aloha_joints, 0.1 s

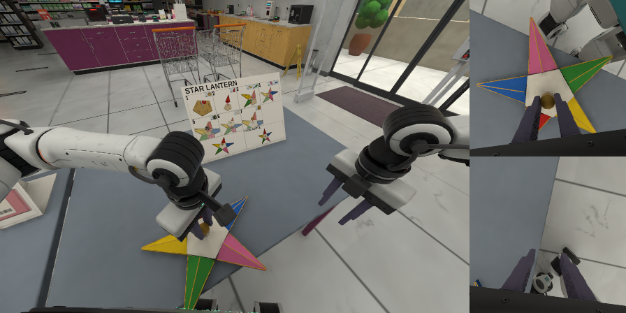R joints 114 62 -116 129 -84 80 -61, 350 -250 97, 0 0 -100, -82 -58 0, 50. L joints 83 32 -86 131 -94 94 162, 296 90 77, 0 0 -100, -89 46 0, 27. Torso joints 324. Base. Camera 150 4 494, 70 3 -72, 4 -100 0
[1.451, 0.559, -1.505, 2.287, -1.646, 1.642, 2.819, 0.21, 1.995, 1.083, -2.023, 2.247, -1.465, 1.393, -1.073, 0.39, 0.324, 0.000, 0.000, 0.000]

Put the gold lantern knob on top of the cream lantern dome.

[1.450, 0.560, -1.515, 2.286, -1.654, 1.634, 2.509, 0.12, 1.994, 1.082, -2.023, 2.246, -1.464, 1.393, -1.074, 0.39, 0.324, 0.000, 0.000, 0.000]
